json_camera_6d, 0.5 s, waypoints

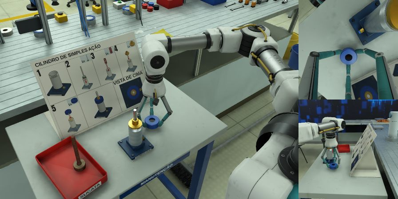R 13 86 1019, -2 77 64, -89 -30 33, 51, tips 0 -30 198, 27 17 199, -29 17 199. Camera 742, 2 -77 -64
{"arm": {"position": [0.013, 0.086, 1.019], "rotation": [-0.448, 0.566, -0.692, -0.894, -0.303, 0.331], "gripper": 0.051, "thumb": [0.000, -0.030, 0.198], "index": [0.027, 0.017, 0.199], "middle": [-0.029, 0.017, 0.199]}}

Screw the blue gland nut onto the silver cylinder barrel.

{"arm": {"position": [0.011, -0.034, 0.907], "rotation": [-0.205, 0.627, -0.751, -0.978, -0.151, 0.141], "gripper": 0.036, "thumb": [0.000, -0.005, 0.191], "index": [-0.008, -0.005, 0.185], "middle": [0.007, -0.004, 0.186]}}
